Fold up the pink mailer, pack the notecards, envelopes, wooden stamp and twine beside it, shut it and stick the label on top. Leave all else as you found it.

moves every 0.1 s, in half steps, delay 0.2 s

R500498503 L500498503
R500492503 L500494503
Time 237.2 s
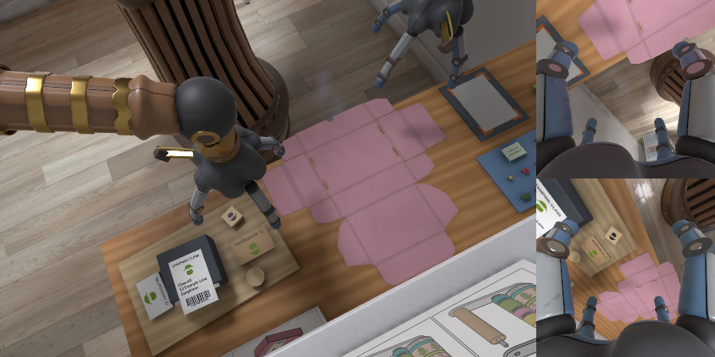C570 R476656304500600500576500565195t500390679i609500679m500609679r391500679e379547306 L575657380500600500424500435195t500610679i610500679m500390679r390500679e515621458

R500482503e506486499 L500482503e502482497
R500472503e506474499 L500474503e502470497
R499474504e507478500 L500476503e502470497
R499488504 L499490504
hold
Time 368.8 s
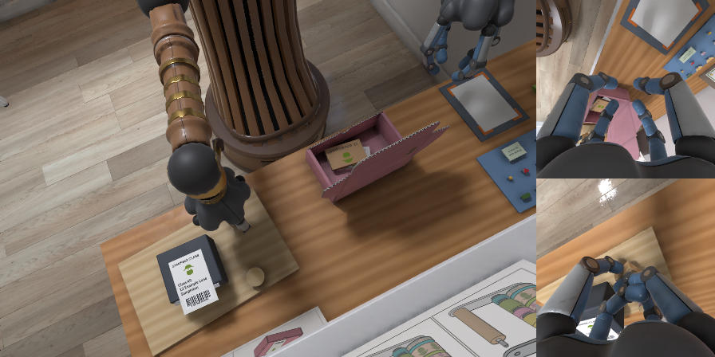C570 R465683295500600500570499429034t500481675i485500651m501535687r525500613e439621397 L592655369499596471598506517046t500532679i533500679m500467678r467500679e542625472

hold
hold
hold
R505454505500498500500
R518416512500494500500
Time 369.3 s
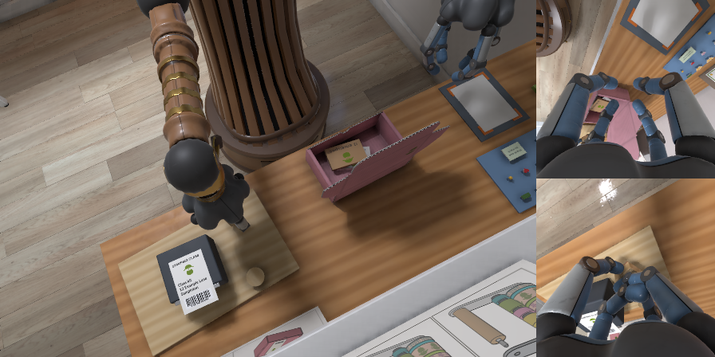C570 R465681295500600500570500429034t500482675i485500651m501535687r525500613e439620396 L592655368499596471598506517046t500532679i533500679m500467678r467500679e542625472

R549430528498482500500
R577466547500470500500
R592486555500464500500
R596492556498462500500
R594496555498462500500
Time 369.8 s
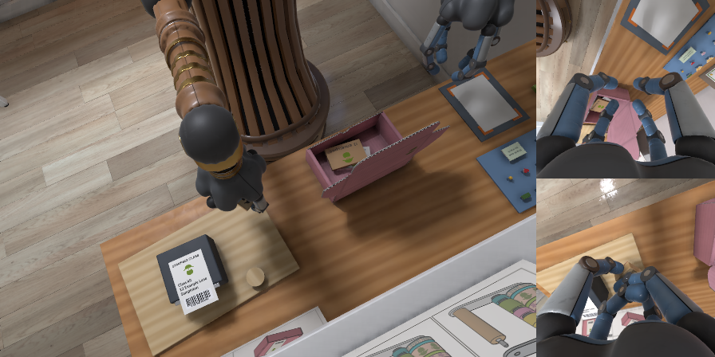C570 R478667302500600499581499441034t500482675i485500651m501535687r525500613e441621398 L592655369499596471598506517046t500532679i533500679m500467678r467500679e542625472

R594498555500464500500
R594498555500464500500
R594496555499464498500
R592498555499466498500
R590500552499470498500
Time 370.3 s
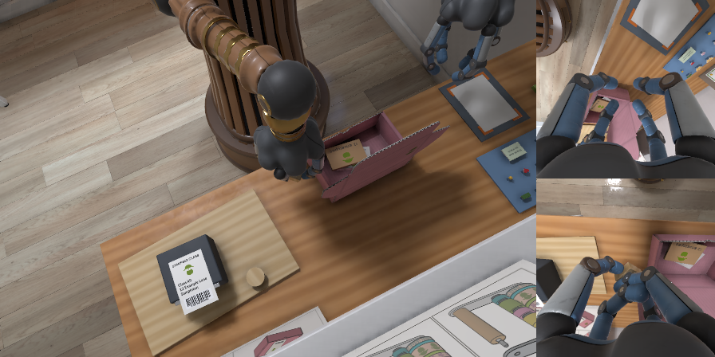C570 R504667317500600497596499473034t500482674i485500651m501535687r525500613e445621401 L592655369499596471598506517046t500532679i533500679m500467678r467500679e542625472

R587506550500478498500
R583516549500488498500
R567534539
R548550524
R526562510500500498500
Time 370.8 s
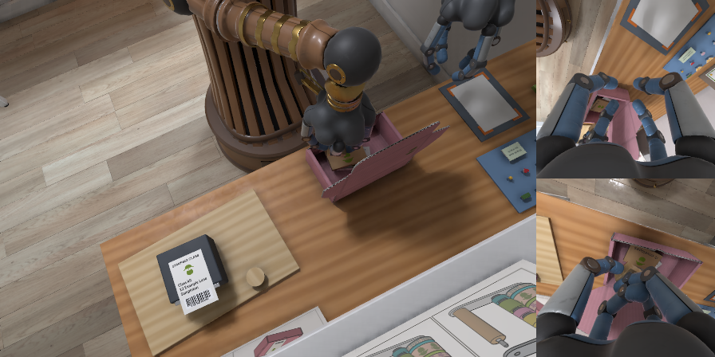C570 R529670330501600497600499493034t500482674i485500651m501536687r525500613e451620400 L592655369499596471598506517046t500532679i533500679m500467678r467500679e542625472

R508568502
R499556498
R496538499499500498500
R496518501
hold
